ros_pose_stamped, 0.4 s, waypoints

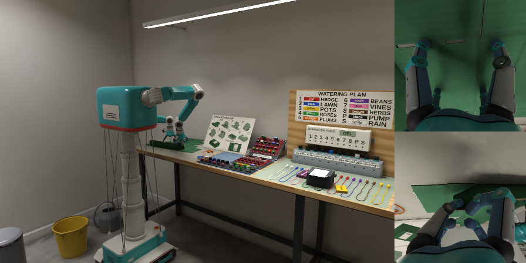R 402 -150 909, 34 22 -91, 49 79 37, 7, tips 0 -1 124, 20 0 91, 0 19 91, -20 0 91. L 501 79 862, 0 0 -100, 71 70 0, 126, tips 0 73 123, 73 0 123, 0 -73 123, -73 0 123. Base. Camera -1204 -1672 1454, 75 63 -20, 64 -77 -2
right_pose: {position: {x: 0.4020, y: -0.1497, z: 0.9092}, orientation: {x: 0.287, y: 0.935, z: 0.157, w: 0.135}}
right_gripper: {position: 0.0072}
right_thumb: {thumb_x: 0.0000, thumb_y: -0.0012, thumb_z: 0.1243}
right_index: {index_x: 0.0197, index_y: 0.0000, index_z: 0.0905}
right_middle: {middle_x: 0.0000, middle_y: 0.0194, middle_z: 0.0907}
right_ring: {ring_x: -0.0197, ring_y: 0.0000, ring_z: 0.0905}
left_pose: {position: {x: 0.5005, y: 0.0793, z: 0.8623}, orientation: {x: 0.387, y: 0.922, z: 0.000, w: 0.001}}
left_gripper: {position: 0.1261}
left_thumb: {thumb_x: 0.0000, thumb_y: 0.0728, thumb_z: 0.1229}
left_index: {index_x: 0.0729, index_y: 0.0000, index_z: 0.1230}
left_middle: {middle_x: 0.0000, middle_y: -0.0728, middle_z: 0.1227}
left_ring: {ring_x: -0.0728, ring_y: 0.0000, ring_z: 0.1232}
base: {forward: 0.0000, left: 0.0000, turn_left: 0.000}

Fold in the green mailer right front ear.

right_pose: {position: {x: 0.4312, y: -0.1070, z: 0.9225}, orientation: {x: 0.179, y: 0.975, z: 0.099, w: 0.090}}
right_gripper: {position: 0.0058}
right_thumb: {thumb_x: 0.0000, thumb_y: 0.0005, thumb_z: 0.1223}
right_index: {index_x: 0.0198, index_y: 0.0000, index_z: 0.0905}
right_middle: {middle_x: 0.0000, middle_y: 0.0197, middle_z: 0.0910}
right_ring: {ring_x: -0.0198, ring_y: 0.0000, ring_z: 0.0905}
left_pose: {position: {x: 0.4969, y: 0.0798, z: 0.8480}, orientation: {x: 0.385, y: 0.923, z: -0.007, w: 0.005}}
left_thumb: {thumb_x: 0.0000, thumb_y: 0.0707, thumb_z: 0.1239}
left_index: {index_x: 0.0638, index_y: 0.0000, index_z: 0.1265}
left_middle: {middle_x: 0.0000, middle_y: -0.0732, middle_z: 0.1228}
left_ring: {ring_x: -0.0705, ring_y: 0.0000, ring_z: 0.1242}
